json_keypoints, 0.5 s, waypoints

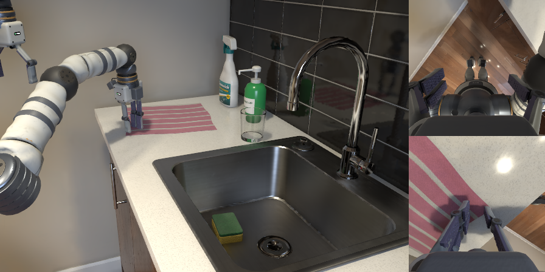R 573 -157 940, 6 1 -100, -98 18 -6, 30. L 281 -7 1143, 0 0 -100, 0 -100 0, 120. Camera -413 -841 1392, 85 37 -39, 40 -92 0
{"right": {"points": [566.3, -157.6, 1059.4, 598.1, -161.4, 941.1, 548.8, -152.3, 938.2]}, "left": {"points": [280.3, -6.6, 1262.7, 280.6, -76.7, 1142.7, 280.5, 63.3, 1142.6]}}

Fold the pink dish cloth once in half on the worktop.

{"right": {"points": [567.4, -158.9, 1047.0, 599.2, -162.7, 928.6, 549.9, -153.6, 925.7]}, "left": {"points": [280.4, -6.7, 1262.6, 280.7, -76.8, 1142.7, 280.5, 63.2, 1142.6]}}
